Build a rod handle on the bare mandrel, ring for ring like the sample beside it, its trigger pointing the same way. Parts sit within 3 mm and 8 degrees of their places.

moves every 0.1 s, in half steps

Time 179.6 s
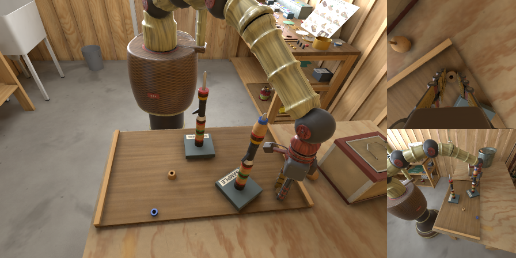C543 R576647333507600497457500410030e521530415

R495474509
R490448515
R484418528
R473406542
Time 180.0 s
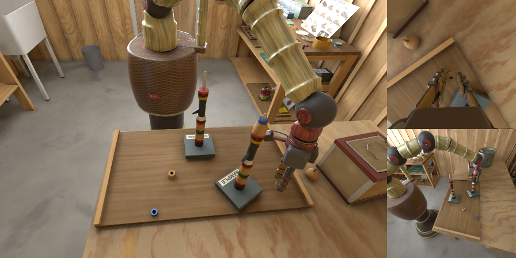C543 R574635337507600496457499410030e519519418

R468402549
R462410551
R456414552502498502500
R452416553
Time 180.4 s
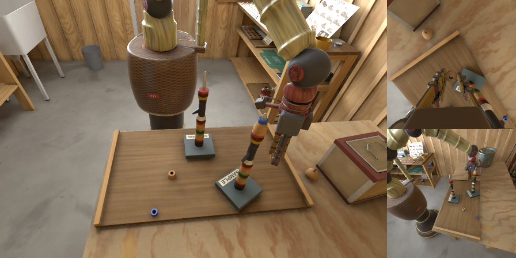C543 R565616348507600496458499409030e512497428

R446418551502498502500
R442420552502496502500
R440420550
R438420548502498502500
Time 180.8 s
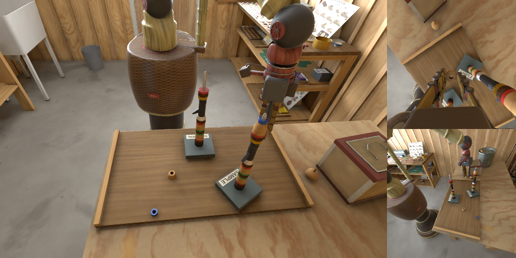C543 R553600358507600496460499409030e503480439

R435424545502496502500
R433424543
R431424541502498502500
R431424541502496502500
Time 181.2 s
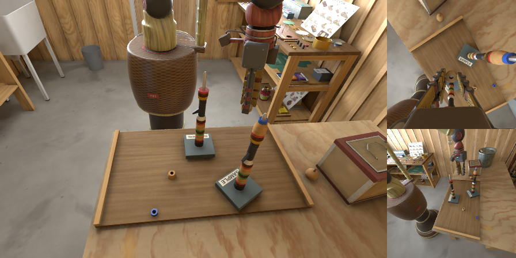C543 R539584367507600496462499408030e492466451

R429424540
R428424538502498502500
R430424535502498500500
R430424533
